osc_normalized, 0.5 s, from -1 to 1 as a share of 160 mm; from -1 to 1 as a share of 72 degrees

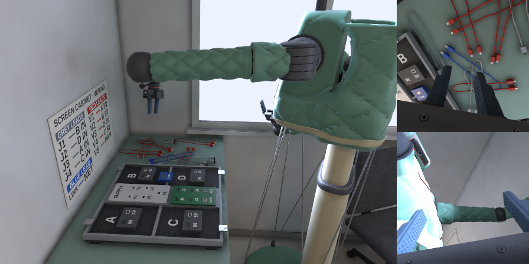R 244 -190 1178, 20 47 86, 98 -15 -14, 110. L 825 95 1113, -5 23 -97, -25 -95 -21, 33. Base. Camera -108 1272 1664, 44 -80 -41, -87 -48 1

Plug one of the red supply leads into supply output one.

[0.000, -0.003, 0.000, 0.000, 0.000, 0.000, -1.00, 0.224, 0.150, -0.494, 0.147, 0.266, -0.436, 0.40, 0.000, 0.000, 0.000]
